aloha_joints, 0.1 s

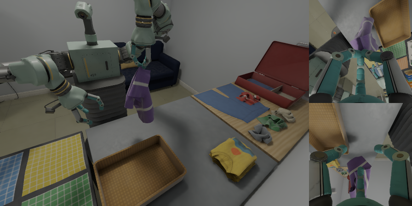R joints 106 44 -89 104 -91 92 63, 474 -121 1089, -1 42 -91, -87 44 21, 70, tips 0 -43 147, 38 22 147, -37 22 147. L joints 134 22 -100 75 -103 136 5, 472 124 1273, 0 0 -100, 100 0 0, 0, tips 0 10 143, 5 -2 141, -7 -3 143. Torso joints 354. Base. Camera 959 -130 1492, -65 45 -61, 52 85 8
[2.332, 0.381, -1.751, 1.310, -1.802, 2.367, 0.079, 0.00, 0.000, 0.010, 0.143, 0.005, -0.002, 0.141, -0.007, -0.003, 0.143, 1.844, 0.762, -1.548, 1.818, -1.592, 1.601, 1.107, 0.49, 0.000, -0.043, 0.147, 0.038, 0.022, 0.147, -0.037, 0.022, 0.147, 0.354, 0.000, 0.000, 0.000]

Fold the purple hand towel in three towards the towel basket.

[2.332, 0.381, -1.750, 1.311, -1.802, 2.367, 0.079, 0.15, 0.000, -0.011, 0.129, -0.019, 0.011, 0.121, 0.019, 0.011, 0.120, 1.844, 0.762, -1.548, 1.818, -1.592, 1.601, 1.107, 0.49, 0.000, -0.043, 0.147, 0.037, 0.021, 0.147, -0.037, 0.022, 0.147, 0.354, 0.000, 0.000, 0.000]
